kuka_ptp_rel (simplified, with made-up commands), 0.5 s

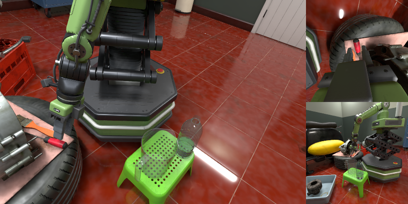R joints 4 109 -24 71 -6 -14 -63, 397 -181 309, 23 -26 -94, 90 -32 31, 30. Torso joints 21. Camera 776 16 798, -73 14 -67, 8 99 12

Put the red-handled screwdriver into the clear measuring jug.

PTP_REL {A1 2.80, A2 8.03, A3 1.15, A4 -17.06, A5 4.24, A6 10.32, A7 1.88}
